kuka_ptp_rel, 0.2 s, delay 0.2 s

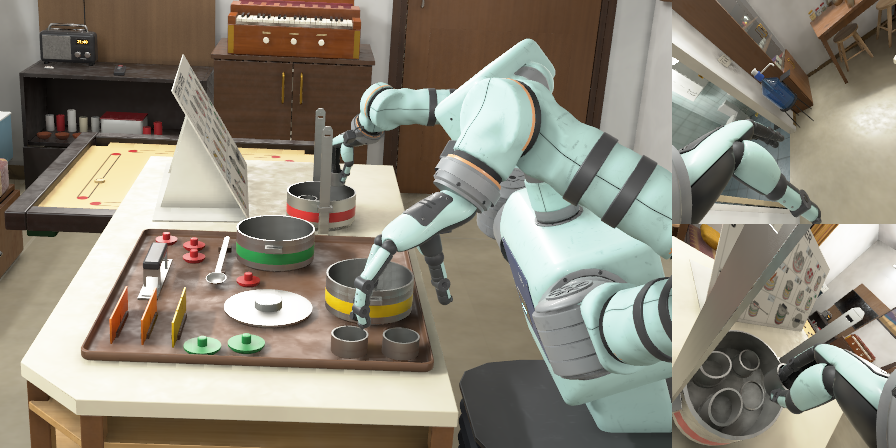R joints 106 137 -86 116 94 -81 88, 415 -606 91, 5 -7 -100, 57 -82 9, 0, tips 11 32 104, 20 45 105, 5 45 105. L joints 87 137 -28 116 144 -110 84, 386 429 267, 0 0 -100, -87 -50 0, 81, tips 13 10 103, 18 -89 104, 3 -90 105. Torso joints 83. Base. Camera 485 1281 640, -3 -94 -33, -100 2 5

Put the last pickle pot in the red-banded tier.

R: PTP_REL {A1 0.18, A2 0.53, A3 -4.20, A4 -1.63, A5 0.67, A6 7.22, A7 -2.58}
R: GRIP(0.0)
